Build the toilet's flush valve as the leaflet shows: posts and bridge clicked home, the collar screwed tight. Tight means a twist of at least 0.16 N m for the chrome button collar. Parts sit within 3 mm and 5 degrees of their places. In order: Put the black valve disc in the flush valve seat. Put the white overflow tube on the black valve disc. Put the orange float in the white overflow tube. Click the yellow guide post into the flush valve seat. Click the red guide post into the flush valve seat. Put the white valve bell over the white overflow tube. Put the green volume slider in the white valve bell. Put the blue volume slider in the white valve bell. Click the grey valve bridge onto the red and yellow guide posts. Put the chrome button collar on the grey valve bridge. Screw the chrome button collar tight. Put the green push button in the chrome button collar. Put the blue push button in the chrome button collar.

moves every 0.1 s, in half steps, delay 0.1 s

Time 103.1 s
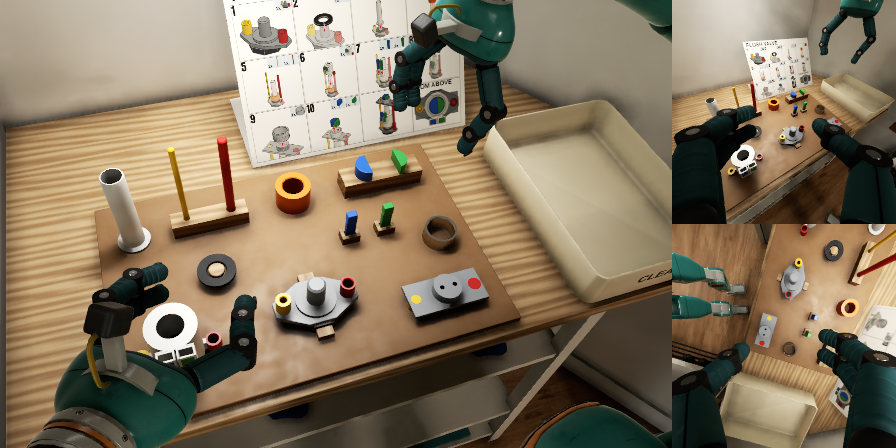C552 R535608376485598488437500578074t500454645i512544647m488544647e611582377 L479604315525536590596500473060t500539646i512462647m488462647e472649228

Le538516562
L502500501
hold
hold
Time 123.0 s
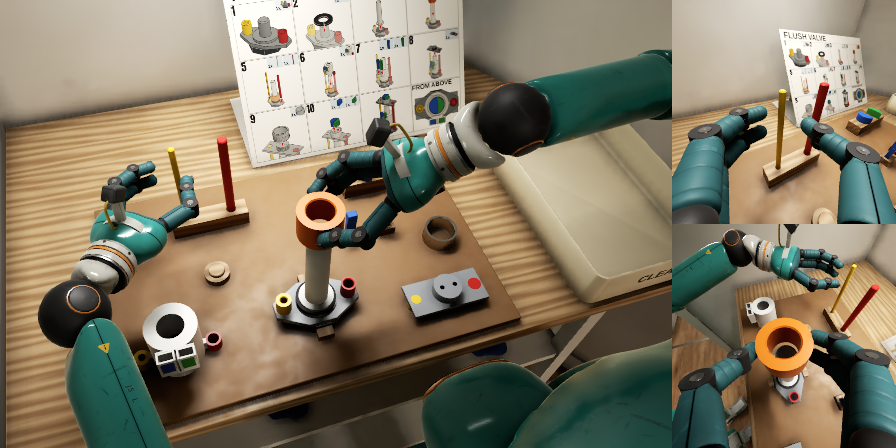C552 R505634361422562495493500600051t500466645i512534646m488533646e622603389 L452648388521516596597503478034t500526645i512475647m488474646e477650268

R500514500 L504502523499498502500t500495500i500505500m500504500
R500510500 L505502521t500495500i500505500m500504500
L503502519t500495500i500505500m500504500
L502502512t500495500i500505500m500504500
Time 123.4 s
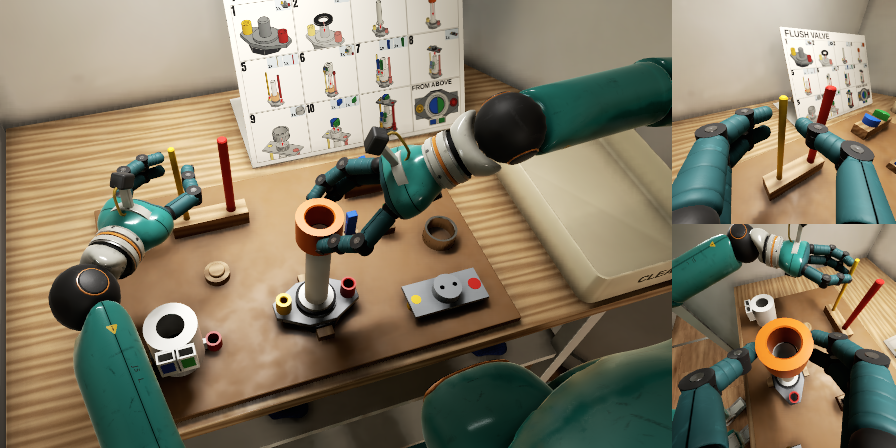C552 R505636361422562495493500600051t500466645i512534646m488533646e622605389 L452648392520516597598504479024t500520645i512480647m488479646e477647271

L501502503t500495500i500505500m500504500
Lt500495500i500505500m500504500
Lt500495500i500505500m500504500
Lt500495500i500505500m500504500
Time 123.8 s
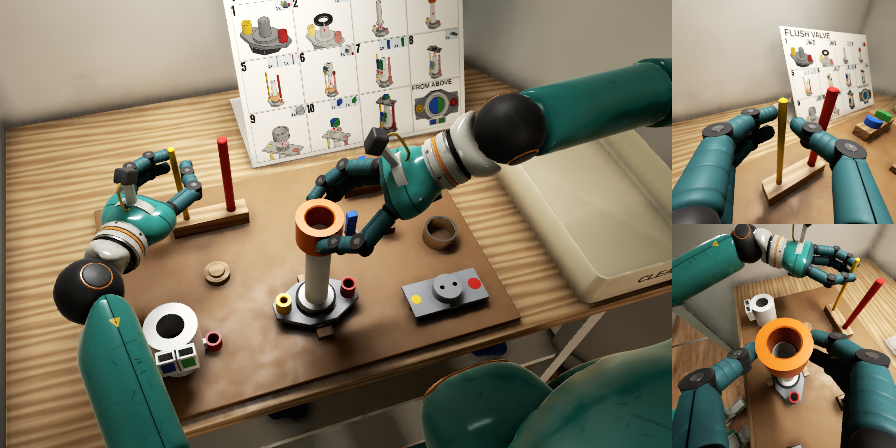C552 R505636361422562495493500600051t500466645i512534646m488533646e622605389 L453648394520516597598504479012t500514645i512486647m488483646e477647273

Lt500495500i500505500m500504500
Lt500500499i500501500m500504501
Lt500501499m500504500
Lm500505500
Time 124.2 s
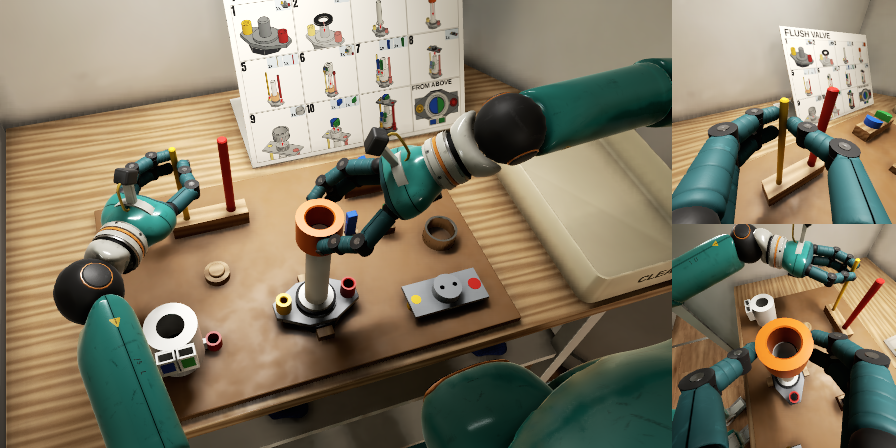C552 R505636361422562495493500600051t500466645i512534646m488533646e622605389 L453648394520516597598504479006t500511646i512488648m488487647e477647273

Lt500494498i500505498m500503499
R500504500 Lt500486494i500511495m500507496
R500522500 Lt500479490i500516493m500513494
R500544500 Lt500479489i500518492m500515493
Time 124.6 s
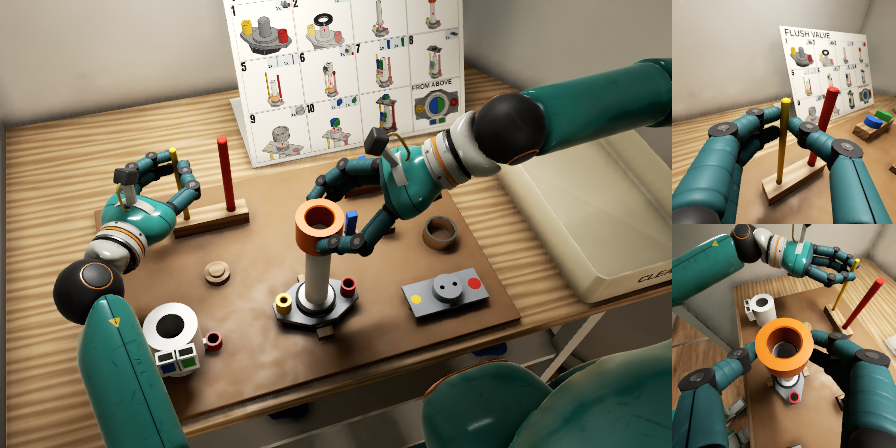C552 R505637361422562495493500600051t500466645i512534646m488533646e622605389 L453648394520517597598504479004t500511645i512490647m488489647e477647272

R499560502 Lt500480490
R499572502
R500576500500502500500e503542486 Lm500515493
R500574500e503540486
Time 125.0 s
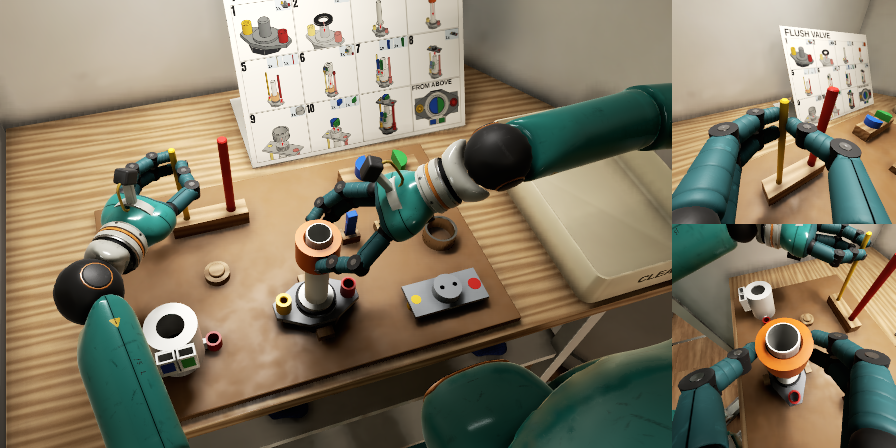C552 R505649361422562495493500600051t500466645i512534646m488533646e622613386 L453648394520517597598504479002t500509645i512490647m488489646e477647272

R500572500
R499568502
R499552504
R499536502
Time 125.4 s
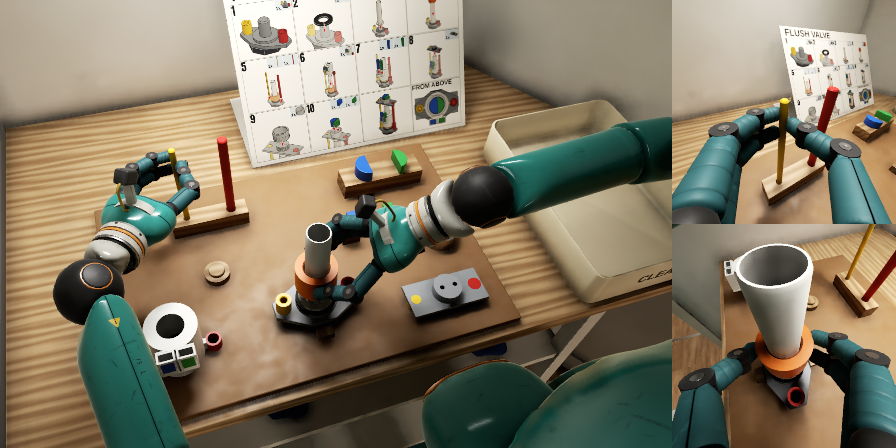C552 R505665362422562495494500600051t500466645i512534646m488533646e623622383 L453648394520517597598504479002t500509645i512490647m488489646e477646272

R502520501
R501508498
R501502498
hold
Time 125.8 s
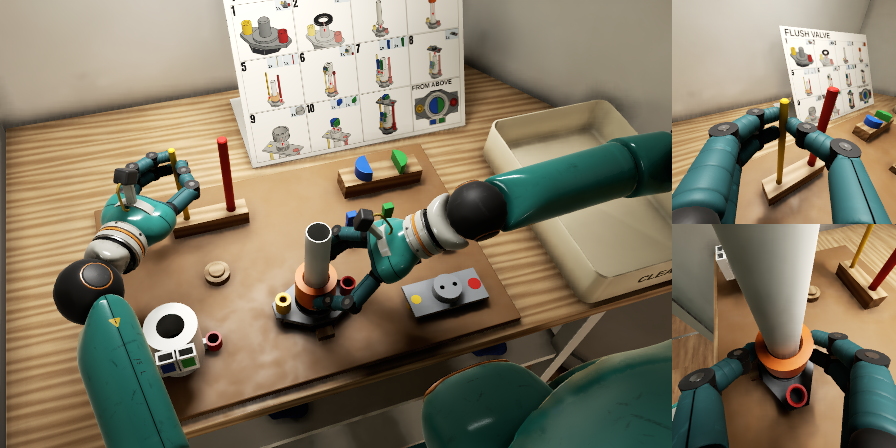C552 R505670362422562495494499600051t500466645i512534646m488533646e623625382 L453648394520517597598504479002t500509645i512490647m488489646e477646272

R500500500
hold
Rt500517496i500486497m500486497 L500496500
Rt500506499i500495499m500495499 L499480502
R503498499t500499500i500501500m500501500 L499460502
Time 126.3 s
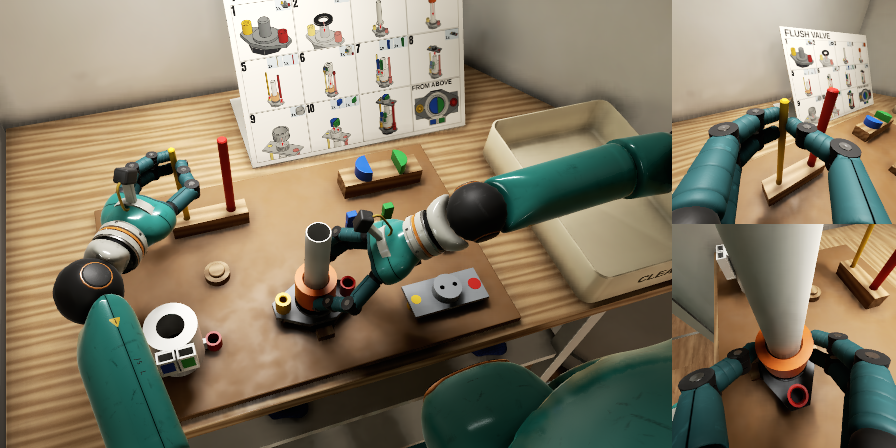C552 R505671362422562495494499600051t500466645i512534646m488533646e623625382 L453648394520517597598504479002t500509645i512490647m488489646e477646272

R515488500t500498500i500502500m500502500 L501446498
R530474501t500497500i500503500m500503500 L506440491e494496498
R535458503t500496500i500504500m500504500 L524440473e504516484
R533444504t500493500i500506500m500507500 L547442452e511534466
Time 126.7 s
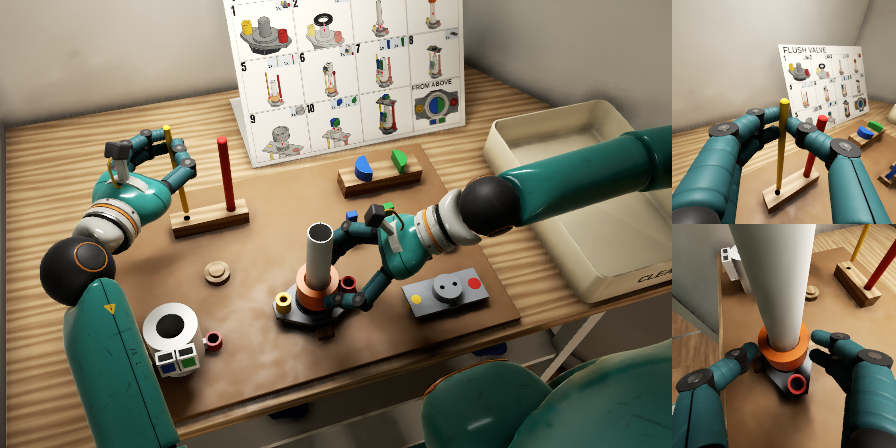C552 R510666362422562495494499600056t500463645i512537646m488536646e626622382 L454635392520516597598504479002t500509645i512490647m488489646e475645272

R524428505499500504500 L562456436498500499500e520546456
R513408510500500506500 L571462429e529546454
R508406518499500508500 L574476426500500500500e536548452
R501408530500500511500 L577482425e541544452
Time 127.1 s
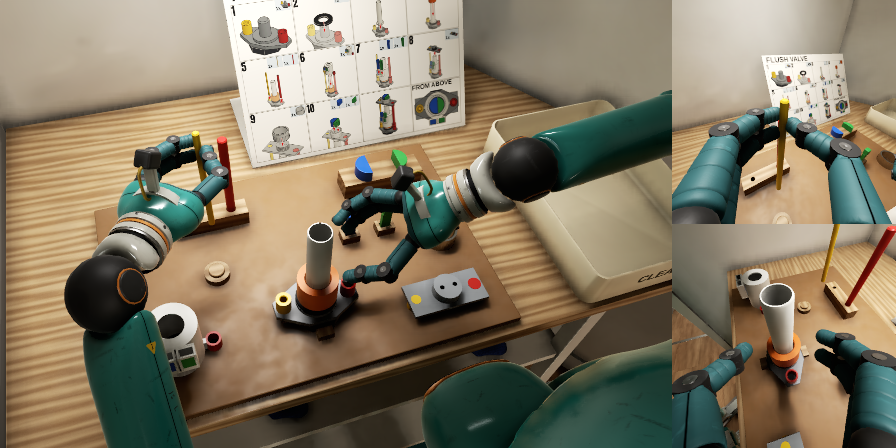C552 R514649364420560495494499600068t500457645i512542646m488542646e633608384 L469626378520517597598504479002t500509645i512490647m488489646e480654264

R490422548499500514500 L579494426t500482491i500518491e545544451
R479436565498500521500 L579502426500500500500e548540450
R465470577499500525500 L569520435e549538446
R457496582498500527500 L556532447500502500500e547532446
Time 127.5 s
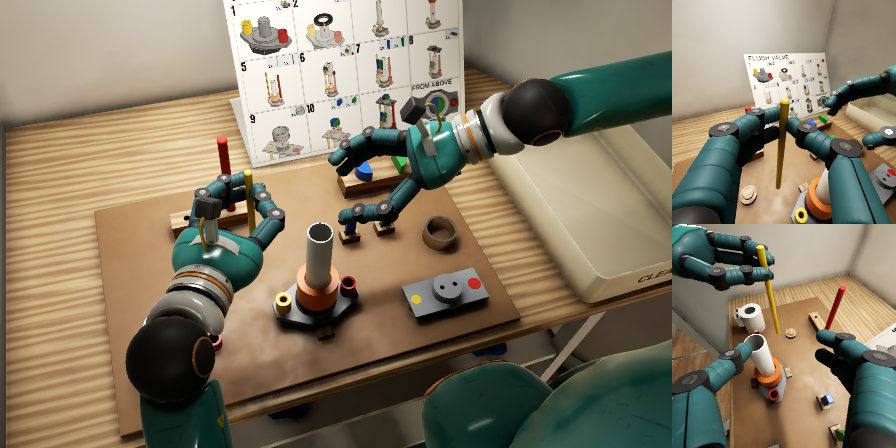C552 R511633375413549495494500600068t500457645i512542646m488542646e636594384 L486626361520517597598504480002t500510645i512490646m488489646e490664252

R455516575499500523500 L533536470
R457524565501502520500e468554509 L511532489
R453534559499502519500e469610496 L501526498
R448544561499500519500e459650479 L500514500
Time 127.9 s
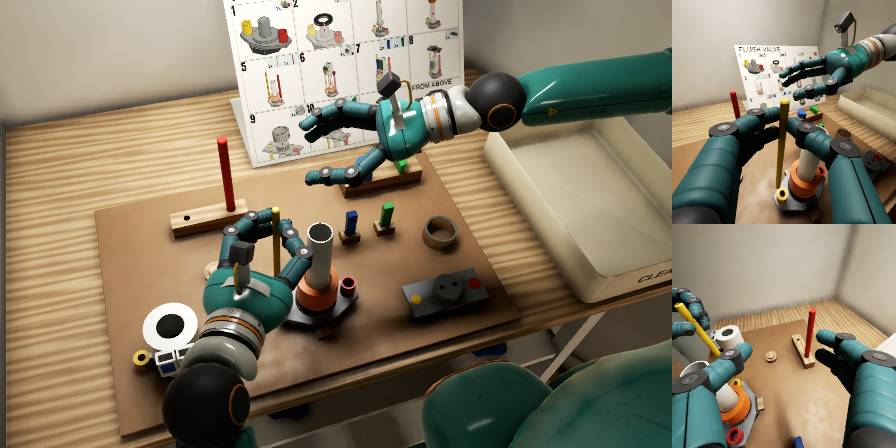C552 R501636391406534495494500600068t500457645i512542646m488542646e630600386 L492633356520517597598503479002t500510645i512490646m488489646e497669243

R442546559501500520500e442648468
R437546546499500519500e428622465
R437538529500502515500e426586470
R446520511
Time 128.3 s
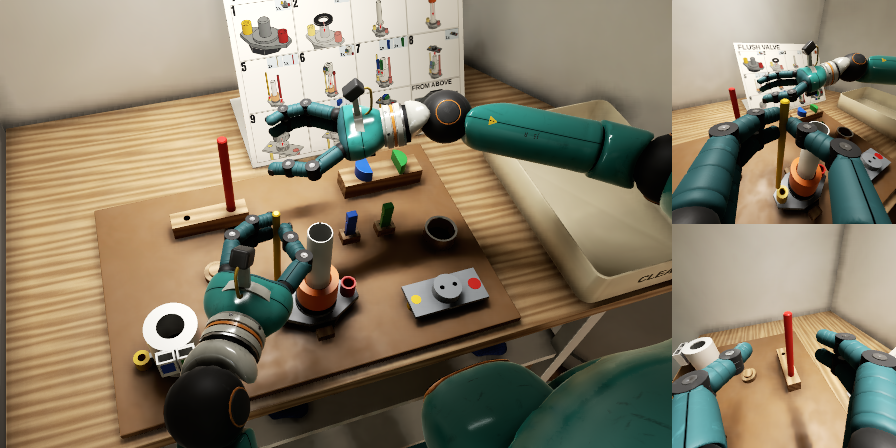C552 R488646402402520494494501600068t500457645i512542646m488542646e617630381 L492634356521517596598503479002t500510645i512490646m488489646e498669242

R465510501
R485504500500500500500
hold
hold
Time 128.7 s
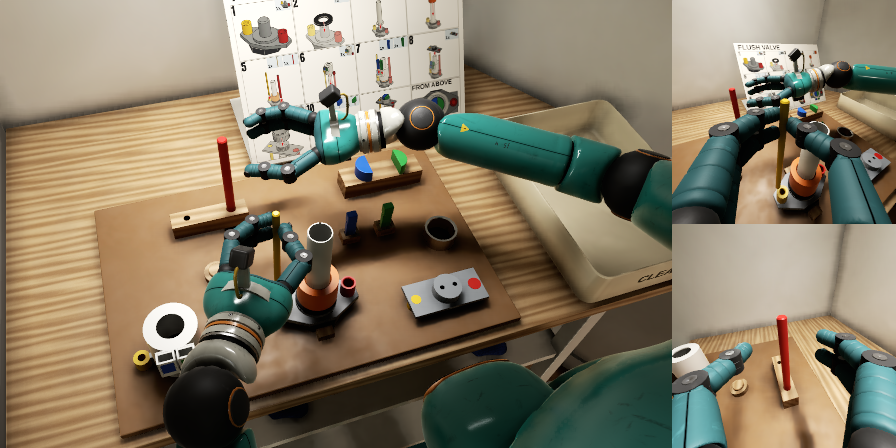C552 R481648402402518494494500600068t500457645i512542646m488542646e608636379 L492634356521517596598503479002t500510645i512490646m488489646e498669242

R494500500t500503500i500497500m500497500 L506496500496500499500
R488502497t500505500i500495500m500495500 L511494500494500498500
R486504499t500505500 L509496499
R486504499t500505500i500495500m500495500
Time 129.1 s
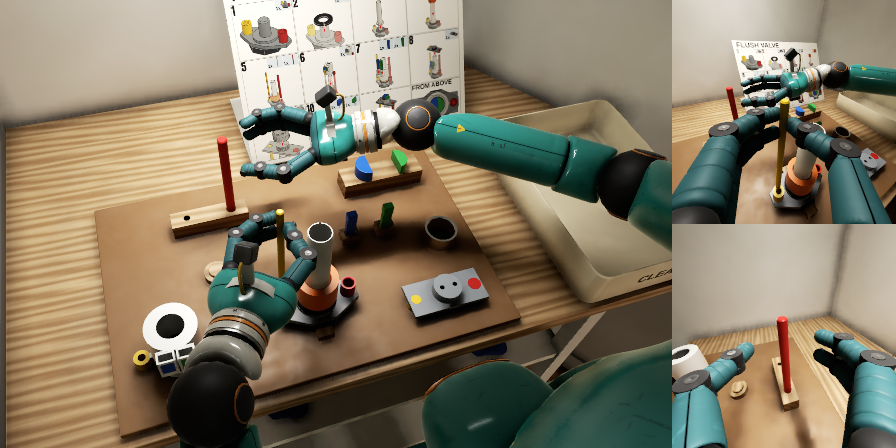C552 R479648402402518494494500600062t500460645i512539646m488539646e607636379 L493633356521519596598502479002t500510645i512490646m488489646e498669243

R484504498t500505500i500495500m500495500
R484504498t500505500i500495500m500495500
R486504499503500499500t500505500i500495500m500495500
R487504499t500505500i500495500m500495500
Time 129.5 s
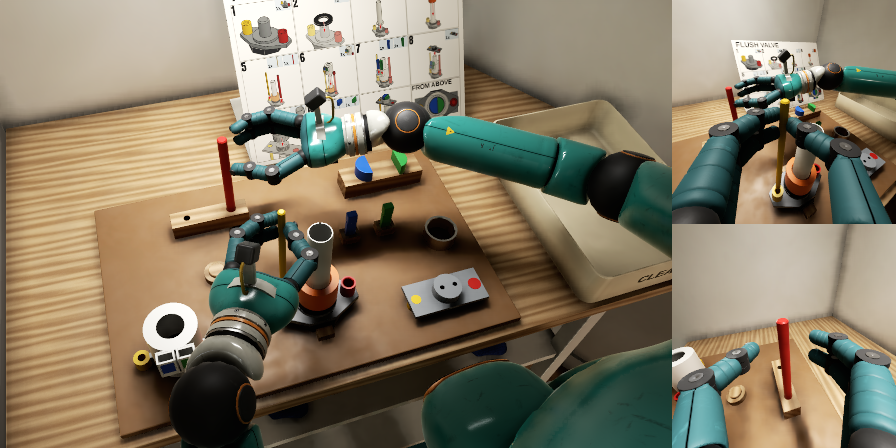C552 R476649402402518494494500600052t500465645i512534646m488534647e604637379 L493633355521519596598502479002t500510645i512490646m488489646e498669243

R486504497t500504500i500495500m500495500
R486502497t500504500i500495500m500495500
R486502499t500504500i500495500m500495500
R487502501t500504500i500496500m500495500
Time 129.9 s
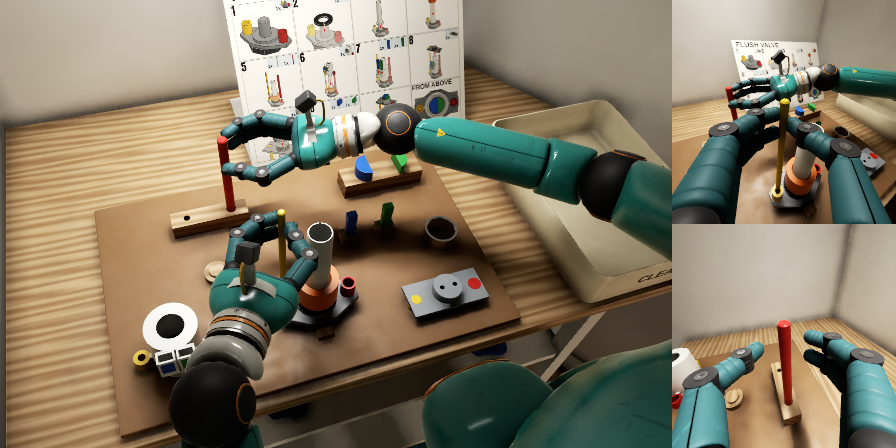C552 R473650401402519494494499600041t500470645i512528646m488528647e601637379 L493633355521519596598502479002t500510645i512490646m488489646e498669243

R491502501t500504500i500496500m500495500
Rt500504500i500496500m500495500
Rt500504500i500496500m500495500
Rt500504500i500496500m500495500
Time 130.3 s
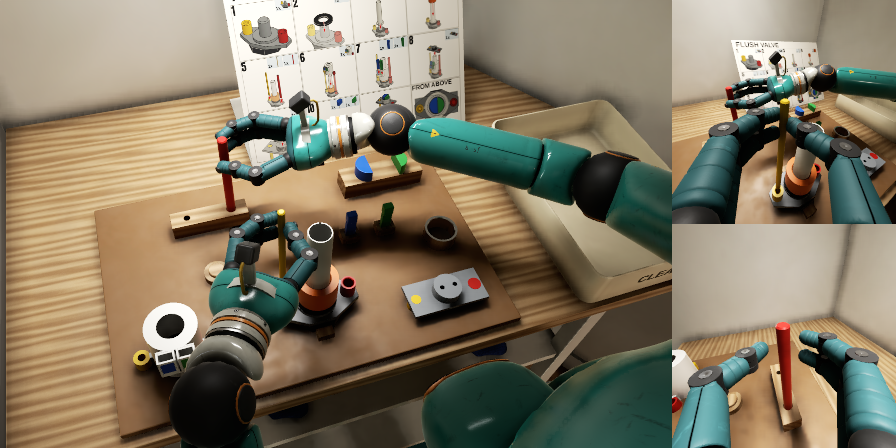C552 R471650401402519494494499600031t500475645i512524646m488523647e599637378 L493633355521519596598502479002t500510645i512490646m488489646e498669243

Rt500504500i500496500m500495500
Rt500504500i500496500m500495500
Rt500504500i500496500m500495500
Rt500504500i500496500m500495500
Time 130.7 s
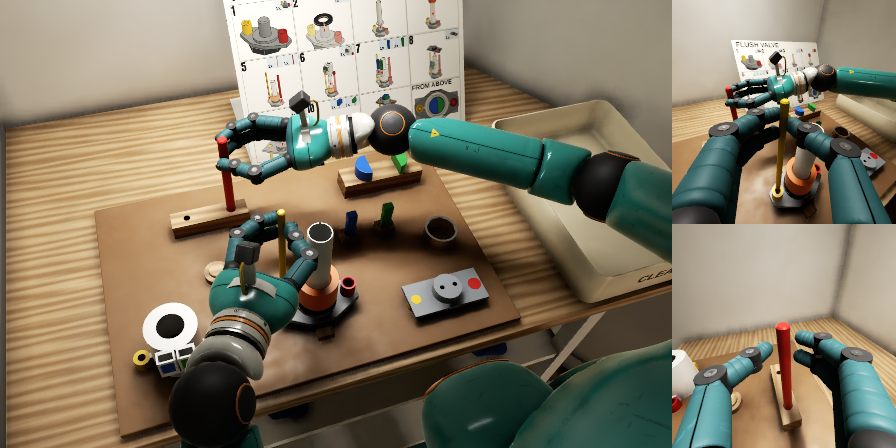C552 R471650401402519494494499600021t500480645i512519646m488517647e599637379 L493633355521519596598502479002t500510645i512490646m488489646e498669243

Rt500504500i500496500m500495500
Rt500504500i500496500m500495500
Rt500504500i500496500m500495500
Rt500499500i500496500m500499500
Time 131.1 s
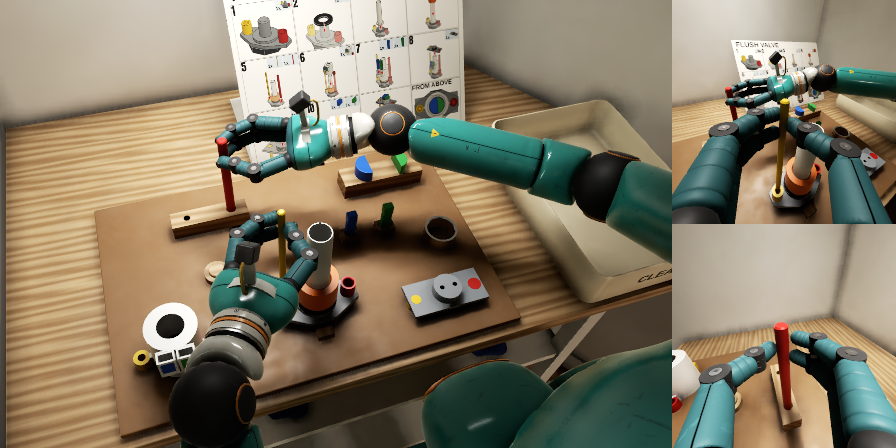C552 R471650401402519494494499600013t500484645i512515646m488512647e599637379 L493633355521519596598502479002t500510645i512490646m488489646e498669243

Ri500496500m500500499
Ri500496500m500500499
Ri500495500
Rt500501500i500499500m500499500 L500504500
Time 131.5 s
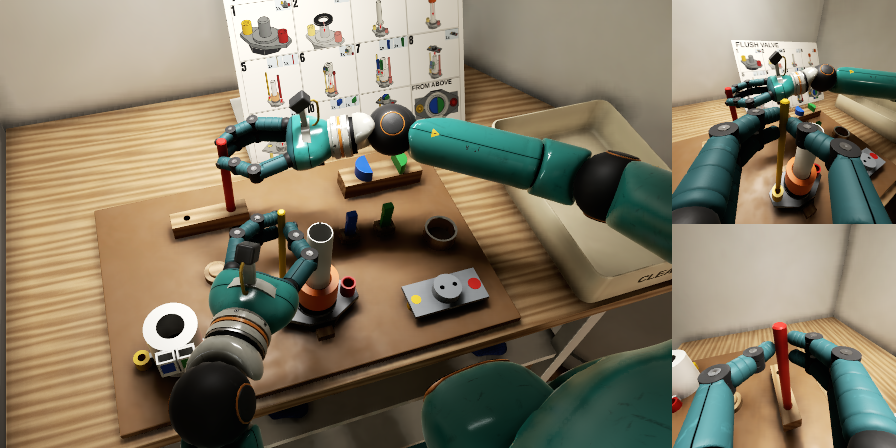C552 R471650401402519494494499600013t500482645i512511647m488512647e599637379 L493633355521519596598502479002t500510645i512490646m488489646e498669243

Rt500509497i500495498m500493498 L500508500
Rt500517493i500490495m500488495 L500512500
Rt500521490i500485492m500485493 L500512500
Rm500485493 L500512500
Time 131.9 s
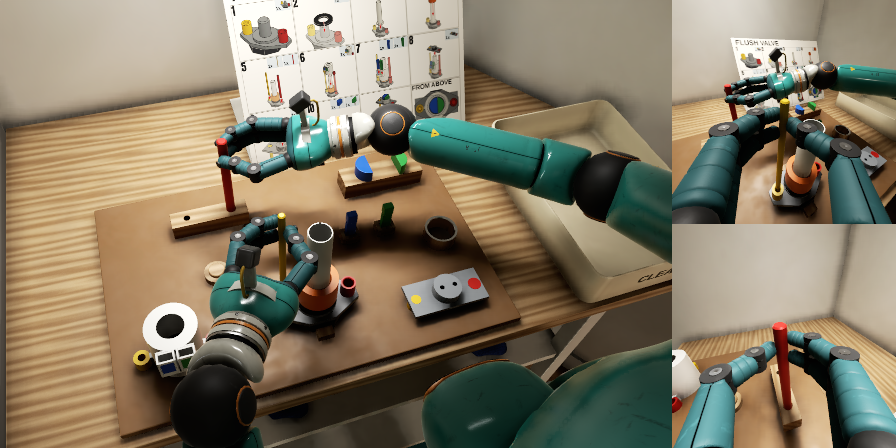C552 R471650401402519494494499600009t500485645i512510646m488510646e599637378 L493635356521519596598502478002t500510645i512490646m488489646e498669242

Ri500485493m500484493 L500512500498500499500
L500514500
L500516500
Lm500516492
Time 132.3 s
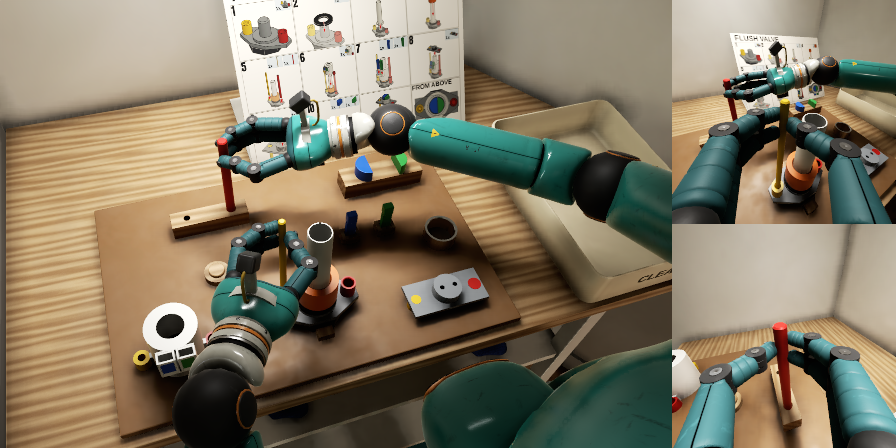C552 R471650401402519494494499600008t500485644i512510646m488510646e599637379 L493638356521520596598501478002t500510645i512490646m488489646e499670241

hold
L500500500
hold
R500496500
R500480500
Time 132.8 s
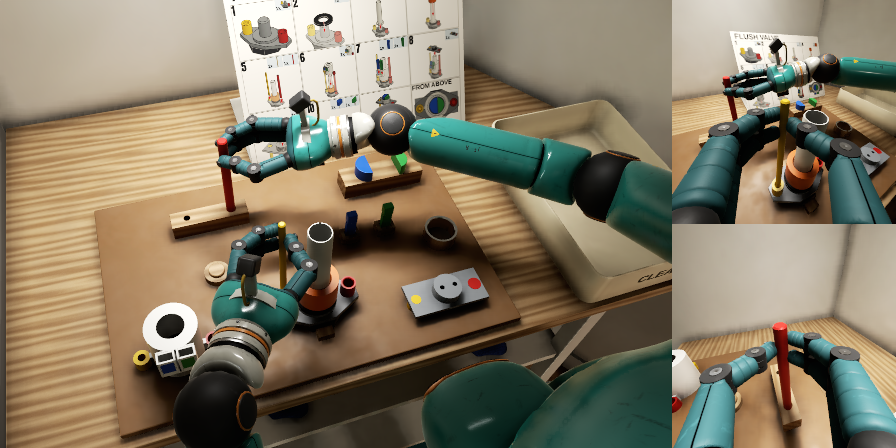C552 R471650401402519494494499600008t500485644i512510646m488510646e599637379 L493639356521519596598501478002t500510645i512491646m488490646e499670240

R501462498
R501452498
R506446496500498500500
R524440482500494500500
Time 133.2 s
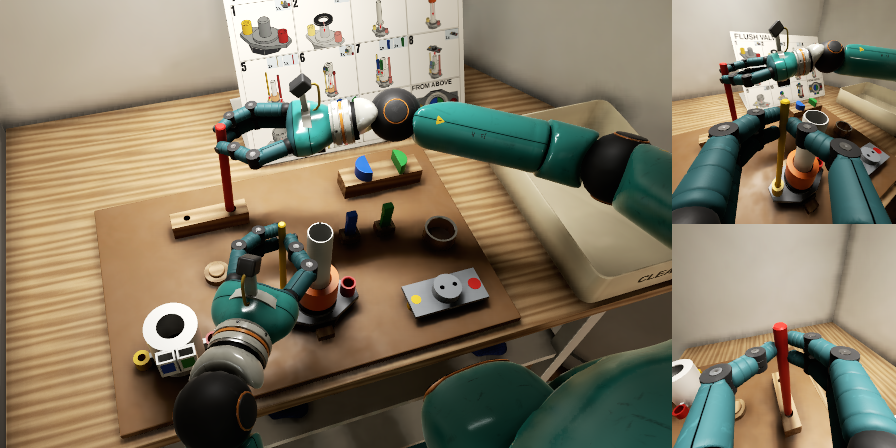C552 R472642401402519494494499600008t500485644i512510646m488510646e600632382 L493639356521519596598501478002t500510645i512491646m488490646e499670240

R544438466499492497500
R562446453499490497500
R572456444501488498500
R576466440500486500500
